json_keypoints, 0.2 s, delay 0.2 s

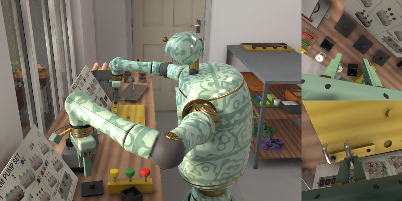R 505 -556 74, 7 0 -100, -8 100 0, 11. L 459 402 227, 0 0 -100, 50 -87 0, 47. Base. Camera 213 1276 807, 4 -93 -37, -100 -5 0
{"right": {"points": [496.0, -556.8, 193.5, 506.0, -571.8, 73.8, 503.7, -540.8, 73.8]}, "left": {"points": [458.7, 402.8, 346.9, 475.5, 373.3, 227.0, 441.8, 431.6, 226.8]}, "base": [0.0, 0.0, 0.000]}

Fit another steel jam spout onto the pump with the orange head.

{"right": {"points": [504.4, -489.4, 235.0, 512.7, -498.7, 115.2, 511.2, -478.6, 115.2]}, "left": {"points": [458.7, 403.1, 346.8, 475.5, 373.5, 226.9, 441.8, 431.8, 226.7]}, "base": [0.1, 0.0, 0.000]}
